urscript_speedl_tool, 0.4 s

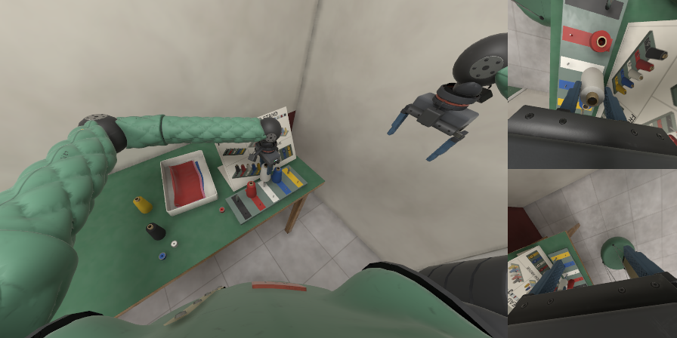R 451 333 372, 0 100 0, 43 0 -90, 110. L 51 584 486, 0 100 0, -55 0 84, 40. Base. Head -8 50. Camera 745, 0 77 64, 100 0 0

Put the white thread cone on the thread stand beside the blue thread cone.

speedl(in_tool([0.001, 0.000, 0.000, 0.00, 0.00, 0.00]), a=5) # right
rq_move(0) # right
speedl(in_tool([-0.002, 0.000, 0.018, 0.00, 0.00, 0.00]), a=5) # left
rq_move(174) # left
set_base([0.000, 0.000, 0.000])
set_head([0.00, 0.00])
